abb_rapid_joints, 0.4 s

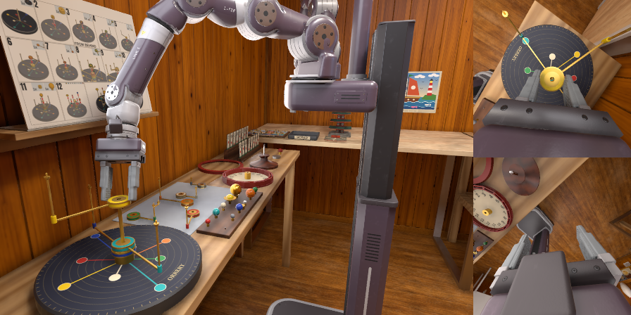R joints 66 14 33 118 0 15 -38, 177 -446 298, 0 0 -100, -47 -88 0, 94. L joints 37 74 -7 83 -47 33 -64, 410 558 189, -15 37 -91, 92 38 0, 46. Torso joints 933. Base. Camera -37 1040 426, 33 -91 -24, -94 -34 0
T_ROB_R: MoveAbsJ [65.8,13.8,33.2,117.7,0.0,15.3,-37.6], vmax, fine, tool0;
T_ROB_R: g_MoveTo 94.0;
T_ROB_L: MoveAbsJ [36.7,73.7,-6.6,82.8,-46.5,32.6,-63.7], vmax, fine, tool0;
T_ROB_L: g_MoveTo 46.0;
Set_torso [932.7];
Set_base [0.0,0.0,0.0];

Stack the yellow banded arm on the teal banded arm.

T_ROB_L: MoveAbsJ [36.6,79.1,-5.6,78.1,-48.8,31.5,-61.1], vmax, fine, tool0;
T_ROB_L: g_MoveTo 35.8;
Set_base [-0.1,0.0,0.0];
